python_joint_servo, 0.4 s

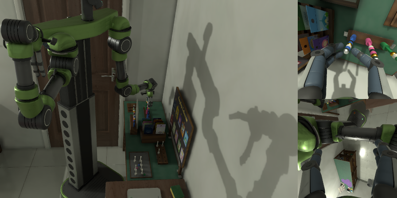R joints 58 78 109 4 108 -3, 188 -404 1703, -23 36 -90, 56 -71 -42, 126, tips 0 -75 146, 12 74 147, -12 74 147. L joints 81 1 81 -22 -69 -119, 133 607 886, 18 -17 -97, -70 67 -25, 19, tips 0 18 145, 12 -18 147, -12 -18 147. Torso joints 832. Base. Camera 1021 -940 2165, -42 71 -56, 83 55 9
right.servo_j([1.011, 1.356, 1.911, 0.068, 1.880, -0.060])
right.gripper.move(0.126)
right.move_thumb(0.000, -0.075, 0.146)
right.move_index(0.012, 0.074, 0.147)
right.move_middle(-0.012, 0.074, 0.147)
left.servo_j([1.414, 0.025, 1.421, -0.383, -1.203, -2.083])
left.gripper.move(0.019)
left.move_thumb(0.000, 0.018, 0.145)
left.move_index(0.012, -0.018, 0.147)
left.move_middle(-0.012, -0.018, 0.147)
torso.move(0.832)
base.move(0.000, 0.000, 0.000)

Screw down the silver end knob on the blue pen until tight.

left.servo_j([1.410, 0.052, 1.389, -0.397, -1.656, -1.078])
left.move_thumb(0.000, 0.019, 0.146)
left.move_index(0.012, -0.017, 0.147)
left.move_middle(-0.012, -0.017, 0.147)
